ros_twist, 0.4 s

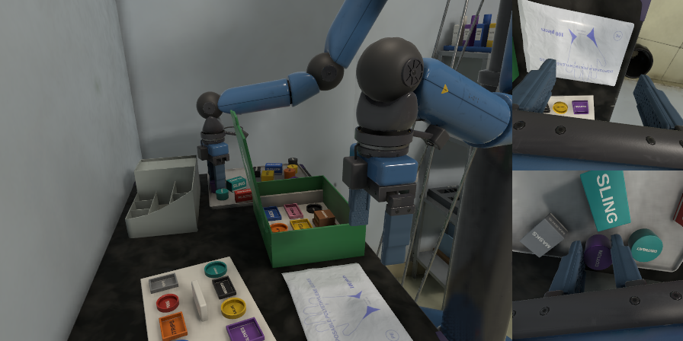R 560 -272 33, 0 0 -100, -34 94 0, 33. L 361 301 160, 2 1 -100, 0 100 1, 94. Base. Camera 581 717 432, -13 -93 -35, -99 16 -5

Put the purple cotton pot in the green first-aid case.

right_twist: {linear: {x: -0.024, y: 0.016, z: 0.090}, angular: {x: 0.00, y: 0.00, z: 0.00}}
right_gripper: {position: 0.031}
left_twist: {linear: {x: 0.000, y: 0.000, z: 0.000}, angular: {x: 0.00, y: 0.00, z: 0.00}}
left_gripper: {position: 0.094}
cmd_vel: {linear: {x: 0.000, y: 0.000}, angular: {z: 0.000}}
